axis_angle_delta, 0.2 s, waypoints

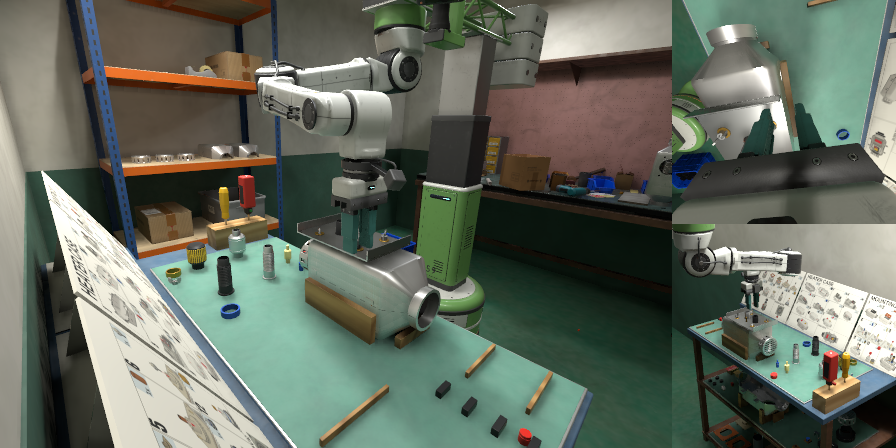R 734 253 194, 0 0 -100, 100 0 0, 32. Base. Camera 1144 631 407, -65 -70 -30, -74 68 2

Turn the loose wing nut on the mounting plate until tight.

position: 0.9 -2.4 0.0; rotation: -0.43 -0.86 -0.28 0.4; gripper: 3.2
base: 0.0 0.0 0.0
